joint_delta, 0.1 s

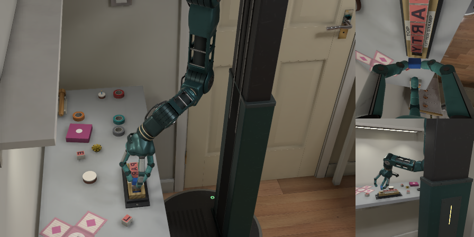R joints -54 -8 109 -35 -76 -89, 325 257 90, 15 37 -92, -89 46 4, 37, tips 0 -24 152, 20 12 152, -28 16 152. Torso joints 796. Base. Camera 422 1397 1258, -15 -77 -62, -99 17 3

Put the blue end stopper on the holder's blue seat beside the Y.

R498503484503511508485t500505499i494496497m500501500 B500500500
